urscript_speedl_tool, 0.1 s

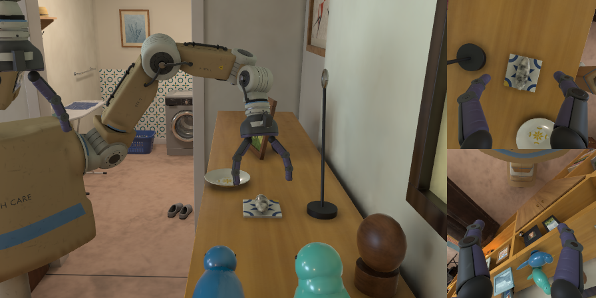R -333 174 643, 0 100 0, 72 0 69, 126, tips 0 -74 146, 0 74 147. L 97 348 887, 9 92 -37, -97 0 -23, 113, tips 0 66 146, 0 -64 147. Camera 1797, 0 30 95, 100 -1 0

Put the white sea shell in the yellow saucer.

speedl(in_tool([0.000, 0.000, 0.000, 0.00, 0.00, 0.00]), a=5) # right
rq_move(0) # right
set_thumb([0.000, 0.000, 0.000]) # right
set_index([0.000, 0.000, 0.000]) # right
speedl(in_tool([-0.020, 0.007, 0.042, 0.00, 0.00, 0.00]), a=5) # left
rq_move(38) # left
set_thumb([0.000, 0.000, 0.000]) # left
set_index([0.000, 0.012, 0.000]) # left
